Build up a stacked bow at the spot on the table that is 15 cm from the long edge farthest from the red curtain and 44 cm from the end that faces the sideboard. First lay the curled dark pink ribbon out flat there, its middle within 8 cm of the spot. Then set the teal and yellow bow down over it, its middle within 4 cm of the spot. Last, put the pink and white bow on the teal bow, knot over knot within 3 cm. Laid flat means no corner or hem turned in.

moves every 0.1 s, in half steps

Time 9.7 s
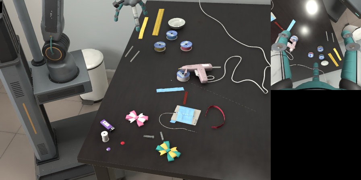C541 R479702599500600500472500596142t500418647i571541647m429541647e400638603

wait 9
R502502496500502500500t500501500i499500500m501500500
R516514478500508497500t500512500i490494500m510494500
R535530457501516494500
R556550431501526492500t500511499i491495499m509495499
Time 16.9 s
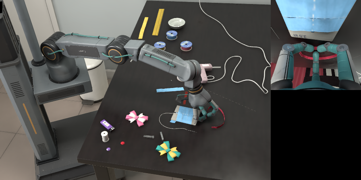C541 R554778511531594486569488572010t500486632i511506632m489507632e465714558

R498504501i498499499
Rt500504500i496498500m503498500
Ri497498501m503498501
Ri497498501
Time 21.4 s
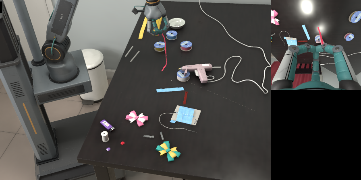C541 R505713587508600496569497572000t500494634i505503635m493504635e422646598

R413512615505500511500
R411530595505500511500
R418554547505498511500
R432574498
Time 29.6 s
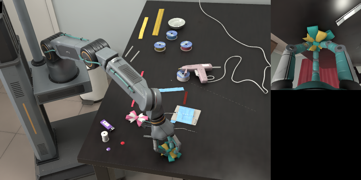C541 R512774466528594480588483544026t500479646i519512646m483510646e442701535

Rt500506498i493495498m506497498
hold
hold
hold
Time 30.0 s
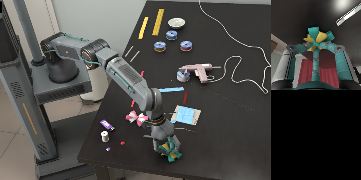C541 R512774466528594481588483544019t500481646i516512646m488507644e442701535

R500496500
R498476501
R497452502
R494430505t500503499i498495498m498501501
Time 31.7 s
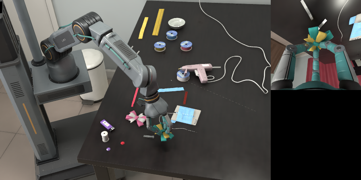C541 R505760483525594476594483529020t500481646i517510646m487508645e436674550

R448500649500534500500
R448502649501532502500t500504499i496496498m501499500
R448504649503532500500i495496498
R449504647503532500500
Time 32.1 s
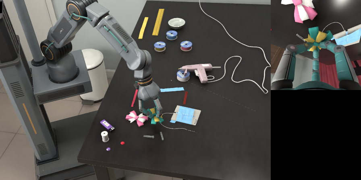C541 R498760506520594471598483512019t500481646i517511646m487507645e432660565

R449504647503532500500t500504498m502499499
R449502647501534502500t500505498i495495497
R449502647501534502500
R449502647501534502500
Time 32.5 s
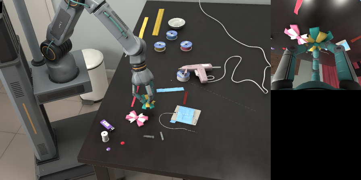C541 R490761529515594469598483494017t500482646i516511646m489506644e427652578

R450502645500532500500
R449504644500532500500
R453512636500530500500
R455524622503528500500
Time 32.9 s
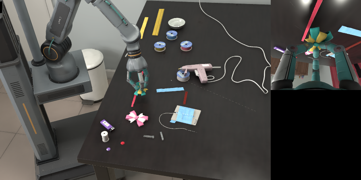C541 R482762552509594466596482478017t500482646i516511646m489506644e424647590

R469544587503520500500
R481558549t500503499i497495498m499500500
R493558520i498495499m498501501
R498546507t500502500i499497500
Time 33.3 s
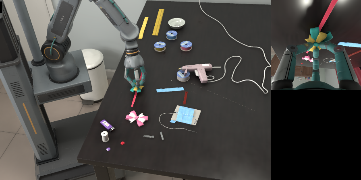C541 R478770562506594466594483470017t500482646i516510646m489506644e427649594

R500528503t500501500i499499500m500500501
Rt500499500i500501500m500500499
Rt500497499i502502499m498501499
Rt500495499i504503499m496502499
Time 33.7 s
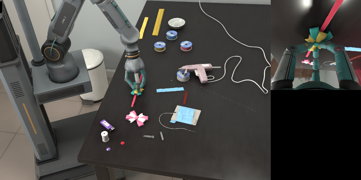C541 R478773563506594466594483469020t500481646i517511646m488507644e430650593

R499498498t500492500i508504500m491506502
Ri506502501m491506503
Rm492505503
hold
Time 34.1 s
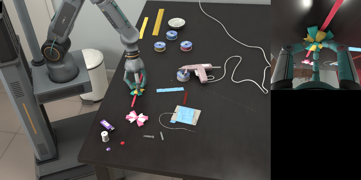C541 R478773563506594466594483469037t500473646i523514646m479513646e430650593

Rt500499500
hold
Rm499500500
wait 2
R500472490501502502500t500498500i502501500m497501500
R501442477504502505500
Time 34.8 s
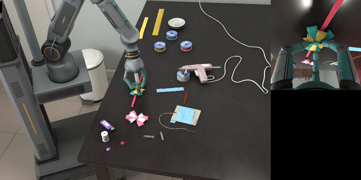C541 R478773562506594467594483469040t500472646i524514647m476514647e429650593

R502410456509502508500i502501500m498501500
R503396436515500514500
R505412409524500519500
R506440386532500526500
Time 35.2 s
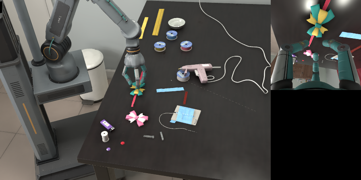C541 R478759554500596472594491468044t500470646i526515647m474515647e422647590

R509476370535500531500
R508502362538500534500
R509516360539500533500
R506522362539500533500
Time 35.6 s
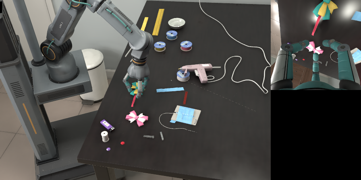C541 R479756534483598492594514468044t500470646i526515647m474515647e431656573

R503520376534500530500
R503518399528500524500
R502510434517500517500
hold
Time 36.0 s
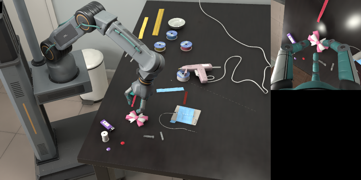C541 R479759517469595509590532471044t500470646i526515647m474515647e440672557

R501500487
hold
R500498500500500500500
hold
R498502501
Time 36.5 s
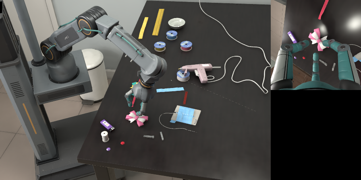C541 R479760515467594510590534472044t500470646i526515647m474515647e441675555

R488522501500502500500
R477544499
R473558500500504500500
R474562499
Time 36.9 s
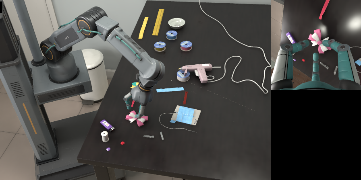C541 R477765515467594511589534471044t500470646i526515647m474515647e441675554

R483556500
R490548500t500505500i495497500m506497500
R496532501t500511500i490494500m511494500
R498518501t500511500i490494500m511494500
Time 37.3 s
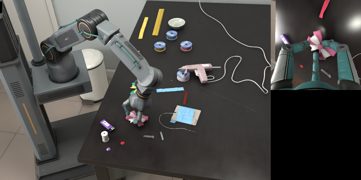C541 R475773515468594511589534470035t500475646i522513647m478512647e442677552

Rt500506500i495497499m502499499
Rt500500499i497499498m503499498
Rt500499499i496499497m504499497
Rt500503498i493497497m508496497
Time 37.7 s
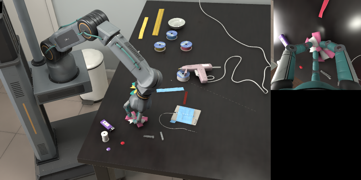C541 R475774515468594511589534470025t500480646i518509646m482510646e442678552

Rt500504499i493497498
Rm507497498
hold
R498494501
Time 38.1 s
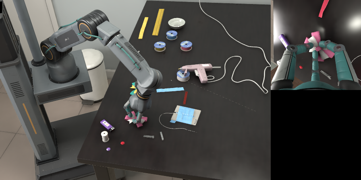C541 R475774515468594511589534470020t500484645i518508646m483508646e442678552

R498476501
R497452502
R495430506
R492424509
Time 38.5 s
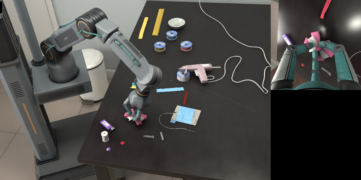C541 R474769515468594511589534470020t500484645i518507646m483507646e440675553

R493442508
hold
hold
R498494501
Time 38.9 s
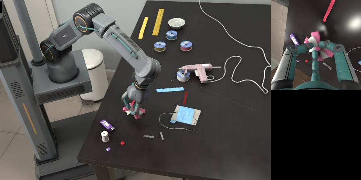C541 R474762516468594511589534470019t500484645i518507646m483507646e438672555

hold
hold
hold
hold
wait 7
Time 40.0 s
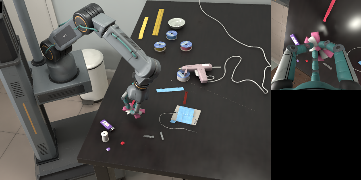C541 R474762516468594511589534470018t500484645i517507646m484507646e438672555

hold
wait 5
R500496527
R504492556
R505488595
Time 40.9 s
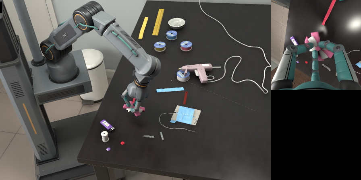C541 R474761520468594511589534470018t500484645i517507646m484507646e438670557

R506486620
R508488636
R508490643
R508492646
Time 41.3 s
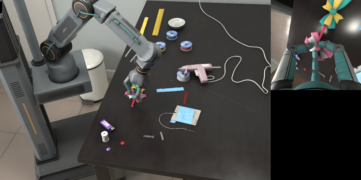C541 R475760541468594510589534470018t500484645i517507646m484507646e437663568

R508496646
R506506634
R506520617
R504540579
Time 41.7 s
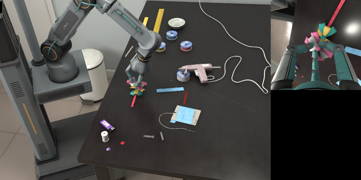C541 R477761561468594510589534470018t500484645i517507646m484507646e437658579

R500554544
R499552518
R499542506
Rt500497501i498501499m502501499
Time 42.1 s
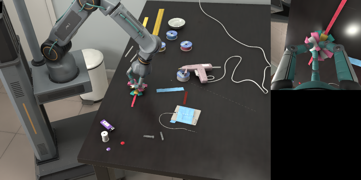C541 R477769565467594511589534470018t500484645i517507646m484507646e440660580

R500512500t500492501i503505500m496505500
Rt500489502i507507501m492507501
Rt500491501i508506501m491506501
Ri506504501
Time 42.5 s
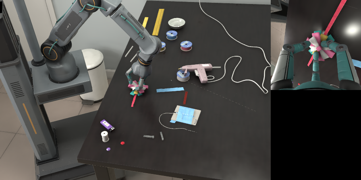C541 R477770565468594511589534470037t500473646i523513646m477513646e441661580

Rm497502500
Ri501500500
hold
hold
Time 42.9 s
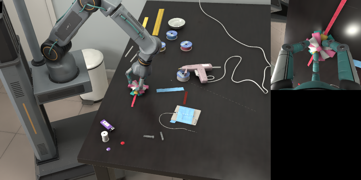C541 R477770565468594511589534470040t500472646i525514647m475514646e441661580

hold
hold
hold
hold
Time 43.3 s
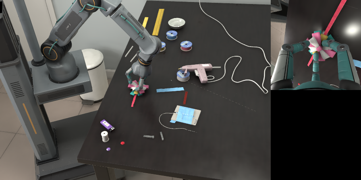C541 R477770565468594511589534470040t500472646i525514647m475514646e441661580

R500476500t500498500i501501500m499501500
R502452499t500493500i505504500m495503500
R508418497t500482500i515509500m485509500
R514394495t500472500i525515500m475514500
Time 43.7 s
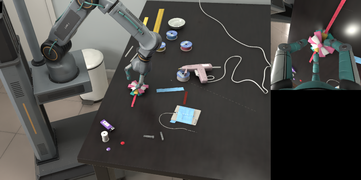C541 R478762565468594511589534470061t500460647i533519647m467519647e439659581

R520376493t500475500i522513500m478513500
R524372492t500485500
R522384493
R518406494
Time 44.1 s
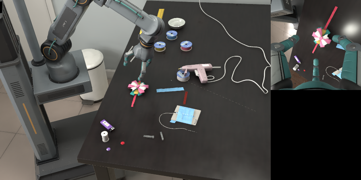C541 R481744564468594511589534470102t500441647i551530647m449530647e434655583

R512440496
R506468498m499500500
hold
hold
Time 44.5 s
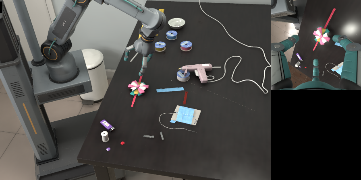C541 R482738563468594511589534470103t500441647i551530647m448530647e433654583

hold
hold
hold
hold
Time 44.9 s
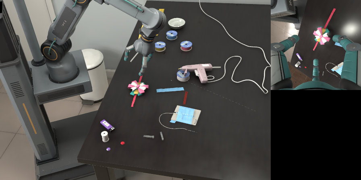C541 R482738563468594511589534470103t500441647i551530647m448530647e433654583

hold
hold
hold
hold
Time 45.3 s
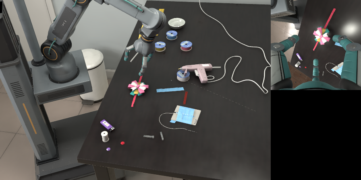C541 R482738563468594511589534470103t500441647i551530647m448530647e433654583

done
